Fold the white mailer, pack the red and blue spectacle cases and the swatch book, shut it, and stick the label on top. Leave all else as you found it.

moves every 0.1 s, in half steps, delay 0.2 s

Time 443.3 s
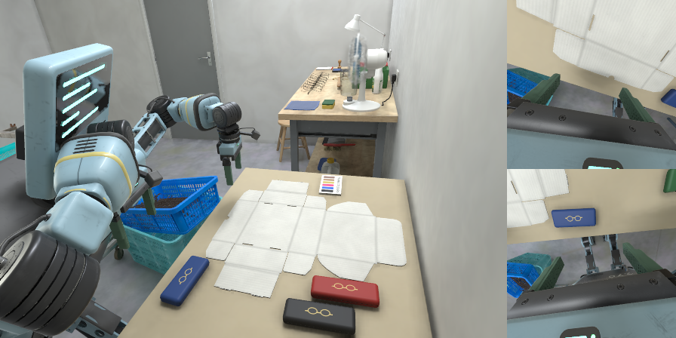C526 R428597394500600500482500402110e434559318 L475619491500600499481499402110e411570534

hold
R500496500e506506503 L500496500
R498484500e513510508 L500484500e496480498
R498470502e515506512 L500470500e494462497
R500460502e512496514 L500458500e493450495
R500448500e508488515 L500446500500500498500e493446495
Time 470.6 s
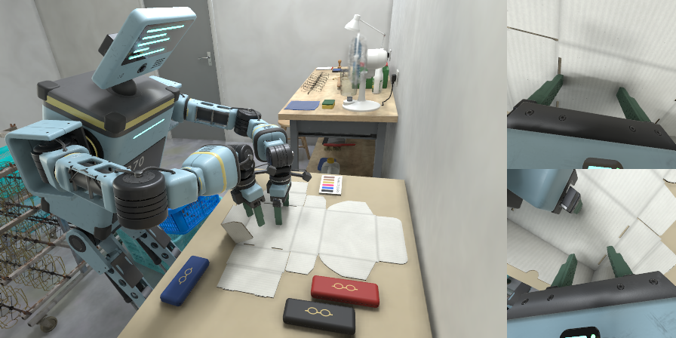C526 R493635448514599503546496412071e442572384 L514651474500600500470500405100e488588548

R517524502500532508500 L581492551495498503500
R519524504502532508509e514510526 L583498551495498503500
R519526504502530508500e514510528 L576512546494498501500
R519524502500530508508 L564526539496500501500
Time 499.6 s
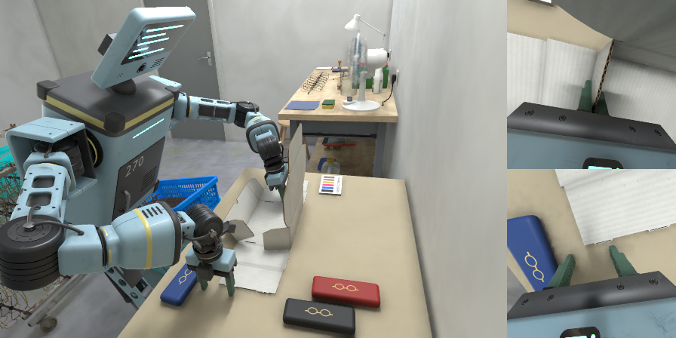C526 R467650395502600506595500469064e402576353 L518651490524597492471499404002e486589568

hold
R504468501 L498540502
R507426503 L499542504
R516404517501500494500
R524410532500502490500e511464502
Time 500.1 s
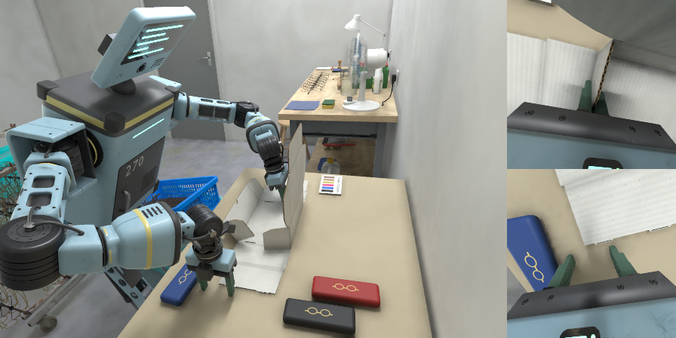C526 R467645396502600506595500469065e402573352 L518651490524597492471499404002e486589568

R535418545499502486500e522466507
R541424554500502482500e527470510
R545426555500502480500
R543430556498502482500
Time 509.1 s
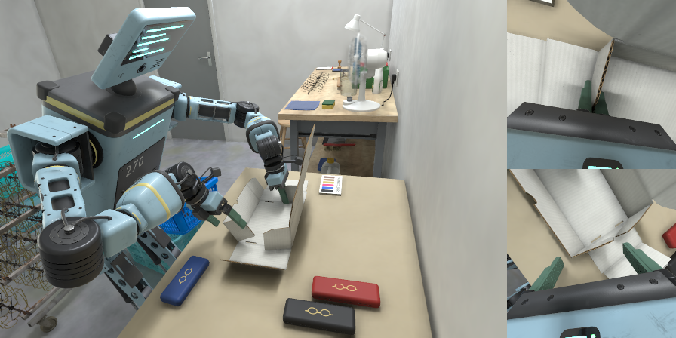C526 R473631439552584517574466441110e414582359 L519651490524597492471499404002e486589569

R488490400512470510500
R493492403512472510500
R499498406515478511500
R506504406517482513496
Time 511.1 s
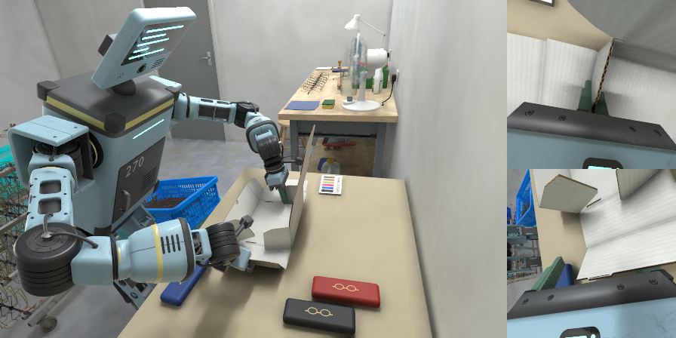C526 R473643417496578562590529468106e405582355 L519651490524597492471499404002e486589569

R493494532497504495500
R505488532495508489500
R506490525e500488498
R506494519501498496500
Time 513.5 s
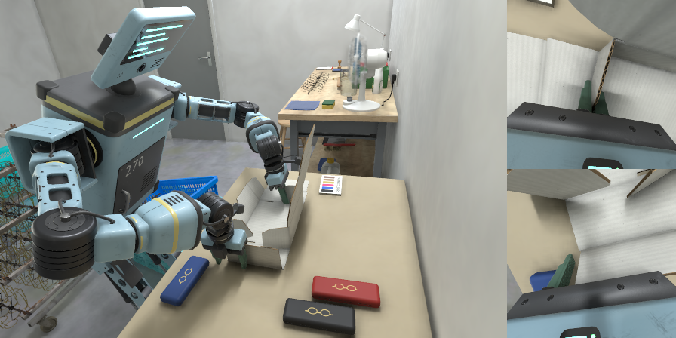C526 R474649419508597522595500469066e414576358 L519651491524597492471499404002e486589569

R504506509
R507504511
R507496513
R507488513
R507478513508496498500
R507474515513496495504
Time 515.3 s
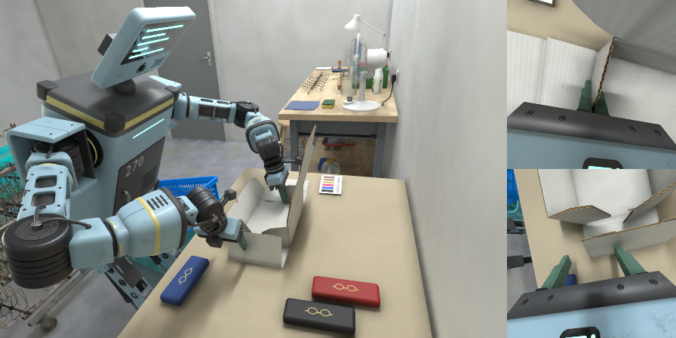C526 R473637425515588544595500470080e405576354 L519651490524597492472499404003e486589569

R503422479497502503491e490460492
R509424475497508505500
R511454475500518508500
R514476480502526510500 L495544505
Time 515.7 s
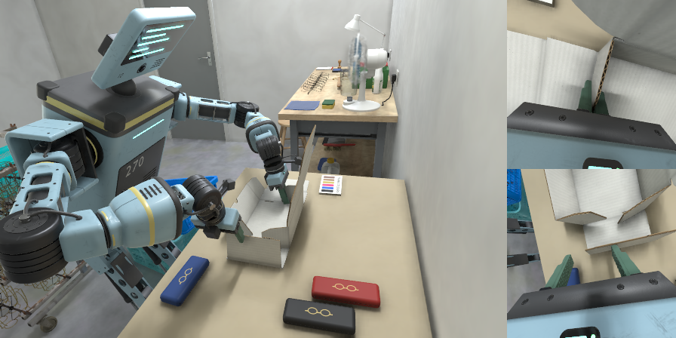C526 R473625421514589542594501467071e404570353 L519651490524597492472499404003e486589569

R511492487505530511500
R510498492507532513500
R510500490507534513495
R510500490505534511500
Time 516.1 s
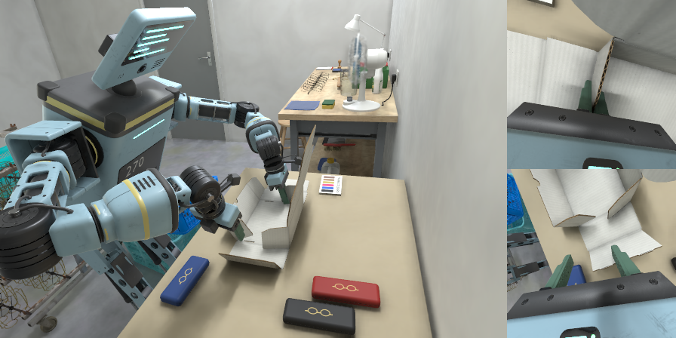C526 R475622418516589542585509448071e402569352 L519651490524597492472499404003e486589569

R512502489505534511500
R512502489505534511500
R511502487505534511500e493492497
R511502487507532511500e496490499
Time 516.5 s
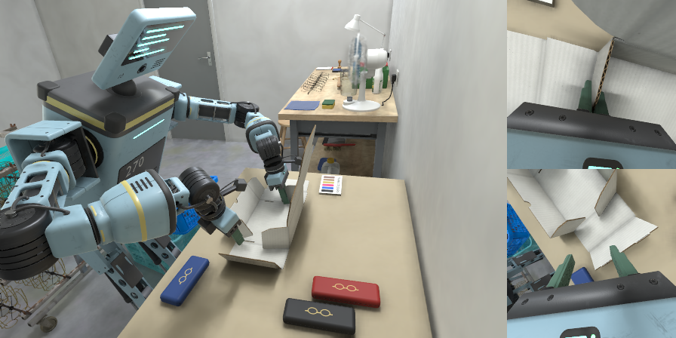C526 R476621416519589541567519429066e401569352 L519651490524597492472499404003e486589569

R513504487507532513496
R511506487505534513500
R512504489505534511500
R512502489505532511500
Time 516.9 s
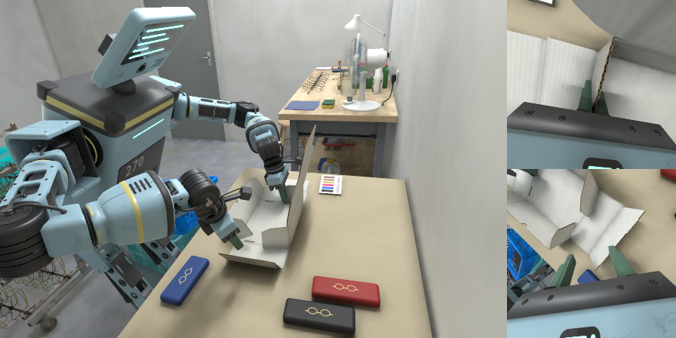C526 R478622413521589540545527415062e401567351 L519651490524597492472499404002e486589569

R512502489507532513500
R514502489507534511500
R511504487505534511492
R511504487505532511500
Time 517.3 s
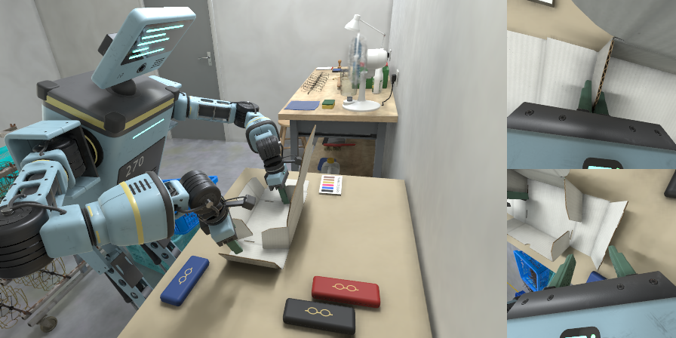C526 R480622410524589539521534408062e400567351 L519651490524597492472499404002e486589569

R511502487507532511500
R512502489507534513500e500492500
R514502489505534513500e504490501
R514502489505534511500e504494501
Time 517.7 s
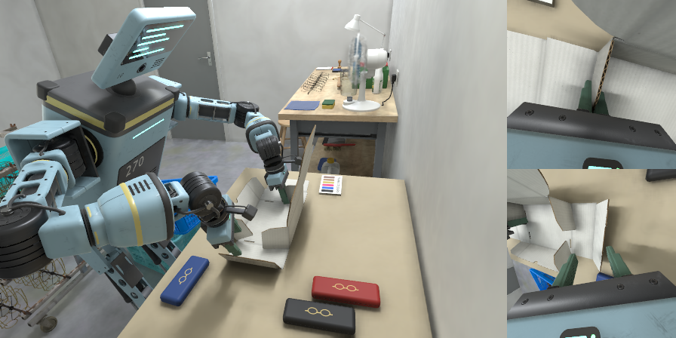C526 R482622408525590537494539408054e400567351 L519651490524597492472499404002e486589569

R512504489505530511500e504498501
R508502492504518507500
hold
R504504499500502500500
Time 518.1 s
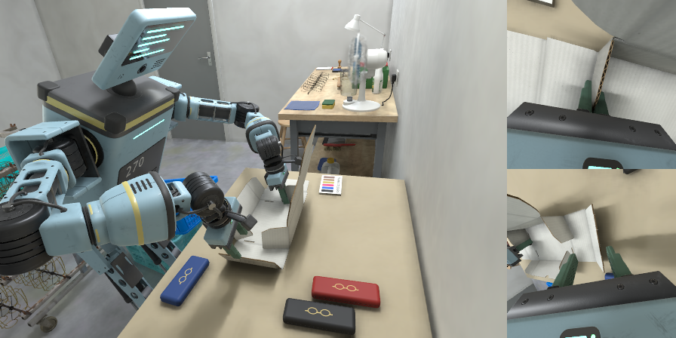C526 R483622406526590534472541413054e401566352 L519651490524597492472499404002e486589569

R504502499
hold
R504506499502498500500
R504526499512498497500
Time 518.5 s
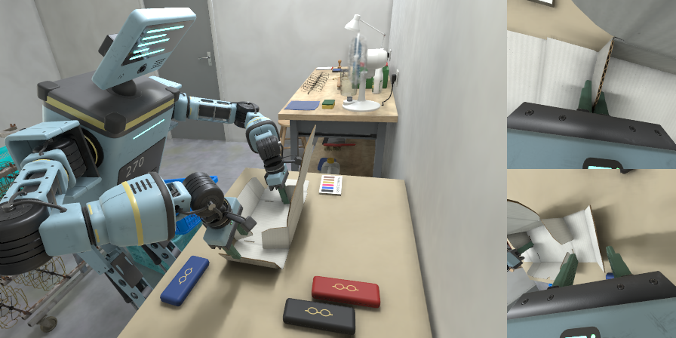C526 R483622405526590534472541413054e401566352 L519651490524597492472499404002e486589569

R504548501521500493486
R507558511519500494500
R509556521510500498469
R512550526504500499500
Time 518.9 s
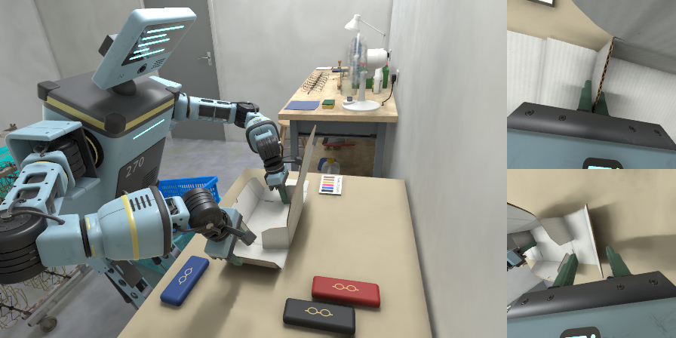C526 R484630406529585544474551418040e399571351 L519651490524597492472499404002e486589569

R512544524
R507530515
hold
hold
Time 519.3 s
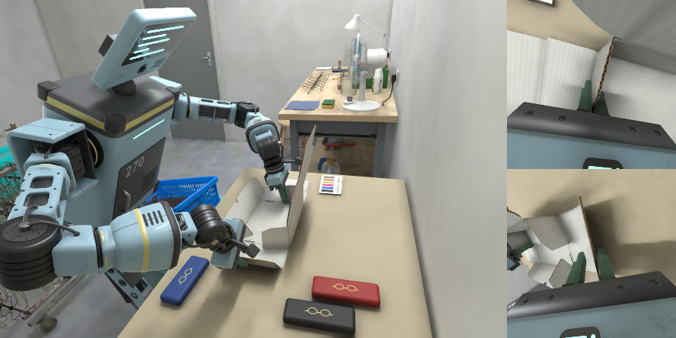C526 R485639411529584546474553419022e402575352 L519651490524597492472499404002e486589569

R504500499500500500478
hold
hold
hold
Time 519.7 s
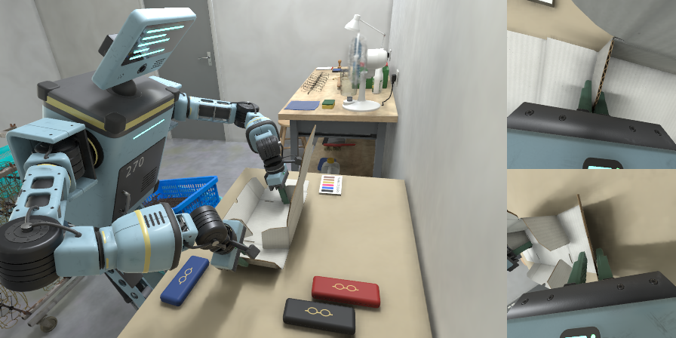C526 R485639411530584546474553419004e402575352 L519651490524597492472499404002e486589569

hold
hold
R506486509485500507500e522474507
R510466516470500511500e549454518
R514456524462500513500
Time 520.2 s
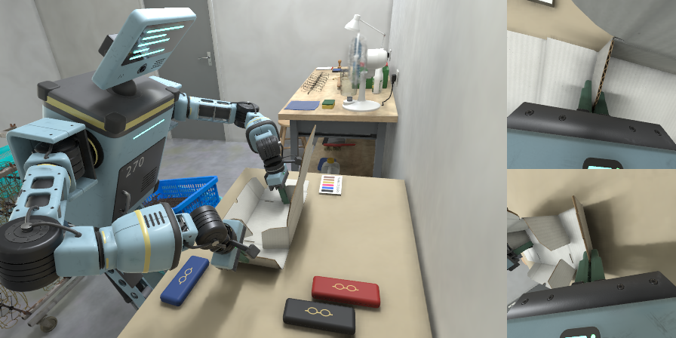C526 R485637412529586542474550417002e404573353 L519651490524597492472499404002e486589569

R514460528464500512500
R517458531466500512500
R519458537468500511500
R520458543468500511500
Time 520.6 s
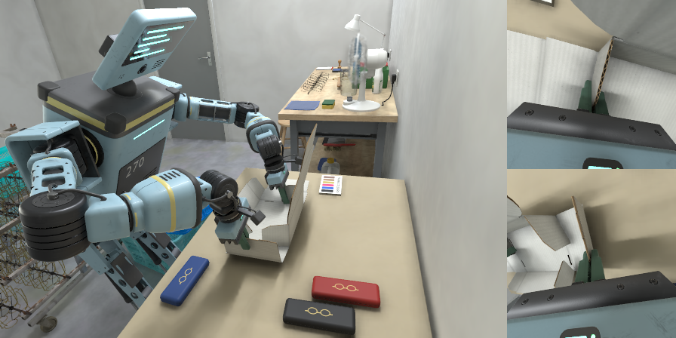C526 R487630416520597514470520407002e418563360 L519651490523597490472497404003e486590570

R521462549468500511500
R524468552470500511500e571458578
R521478549467500509500
R521484549465500510500
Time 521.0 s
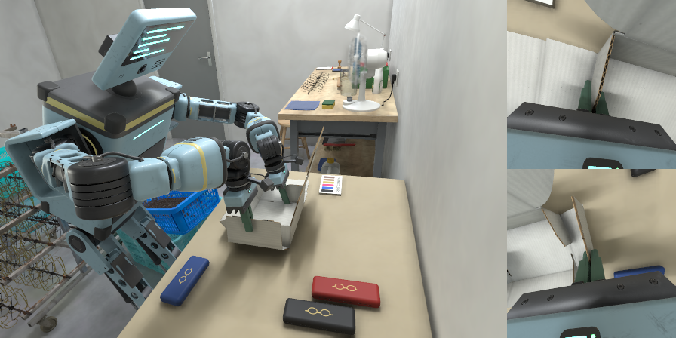C526 R489622425511599488470492405002e434554375 L519651490525597492472499404003e486589568

R521488547467500509500
R515494531480500504500
R511500514
R507502503
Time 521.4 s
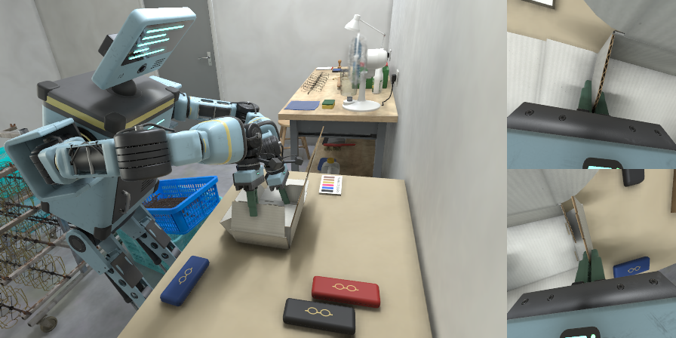C526 R492619434503594466471468410002e445550392 L519651490525597492472500404003e486589568

hold
R507502503500500498524
L494546508
R505496503 L495546507
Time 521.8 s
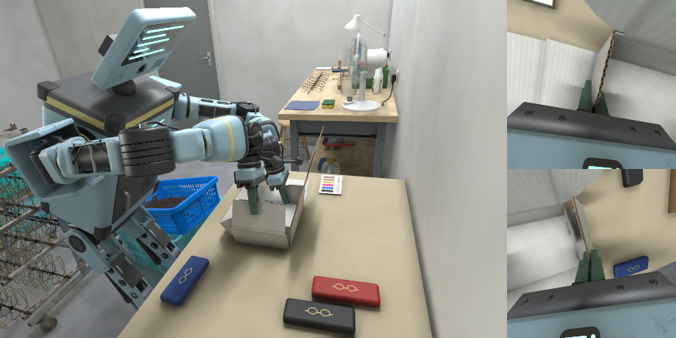C526 R492619434504594466471468410011e445550393 L519651490525596492472499404003e486589568

R499458506502500500500 L497546507
R494424508502498500506e485456495 Le494518499
R489436496504488499500e474460475
R487470480507476496507e467480452 Le498510498
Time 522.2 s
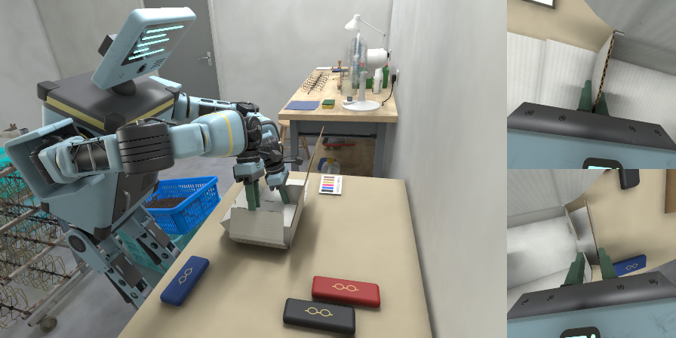C526 R491610435505594466471469409033e444546392 L519651490525597492472499404003e486589568

R486494466511468495500e460496439
R485498462511466495507
R484502465511466495500
R486502464511466493507
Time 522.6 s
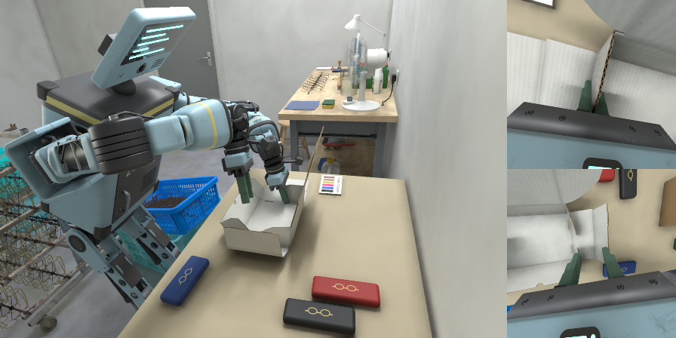C526 R487606429515596475491476403047e435543380 L519651490525596492472499404003e486588568

R486506464511466493500
R485508469511466495507
R485512471511466495500
R486516472511466493506
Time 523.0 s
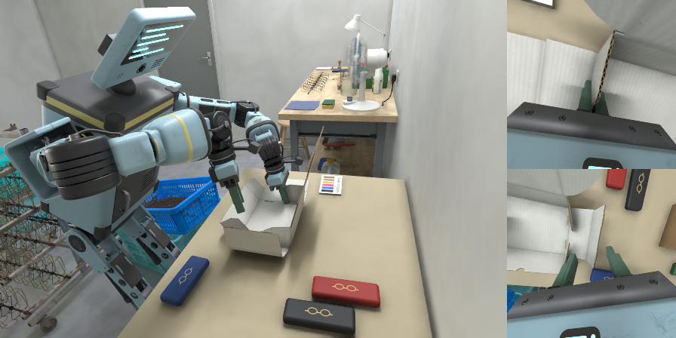C526 R483606421525596488515484402061e423547367 L519651490525596492472499404003e486588568

R486520474511466493500
R485522479509466496507
R485526481509466496500
R486530483511464493506
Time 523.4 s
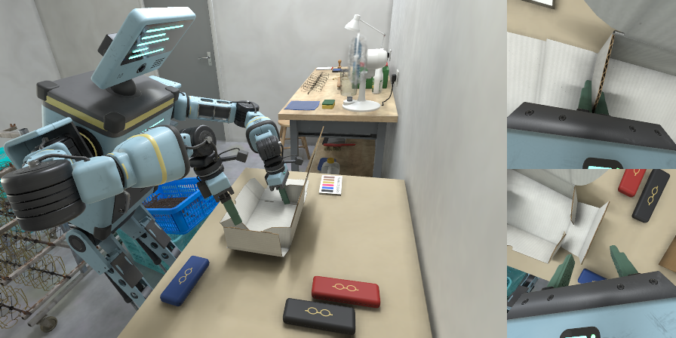C526 R478609416531595503539490409074e411553357 L519651490525596492472499404003e486588568

R484534485511464493500e447524475
R485536487511466495507
R487536489511466495500
R485538489511466495507
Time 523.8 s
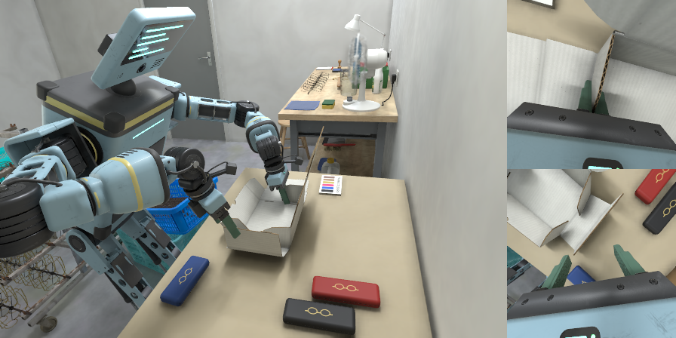C526 R474616413533593519562494422087e399559351 L519651490525597492472499404003e486588568

R485540489511466493500
R485540489511464493506
R485538489511464495500
R485538489511466493507
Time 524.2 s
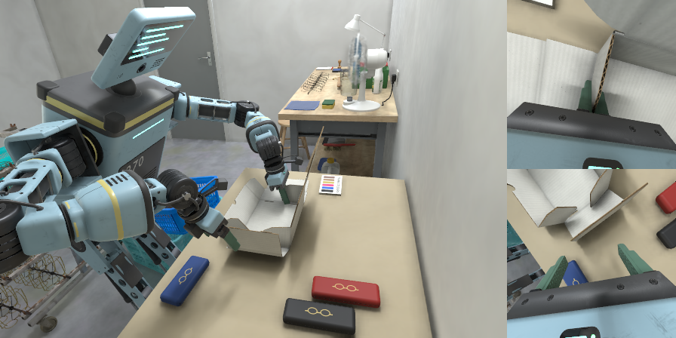C526 R470624410530589535580496440100e391565349 L519651490525596492472499404003e486588568

R483538489511466493500
R485534489509468494500
R494522493505480497500
R502510498502492500500
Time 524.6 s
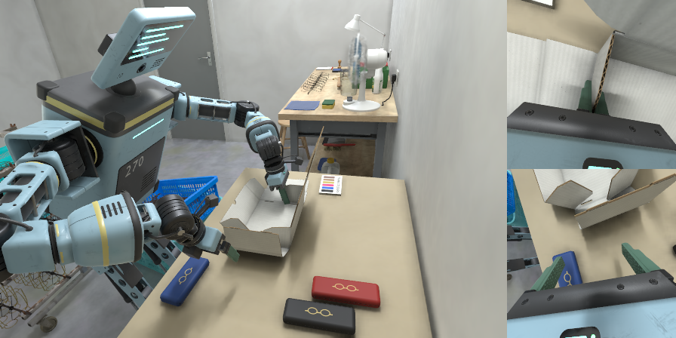C526 R466631408524584548592496461107e386570348 L519651490525597492472499404003e486588568

hold
hold
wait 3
R506502501
hold
